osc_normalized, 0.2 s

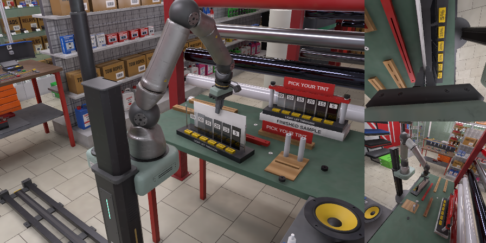R 425 -79 159, 0 14 -99, -99 12 1, 3. Base. Camera -654 -767 715, 69 58 -43, 63 -78 -4

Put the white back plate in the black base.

[-0.003, -0.006, -0.054, 0.000, 0.000, 0.000, 1.00, 0.000, 0.000, 0.000]
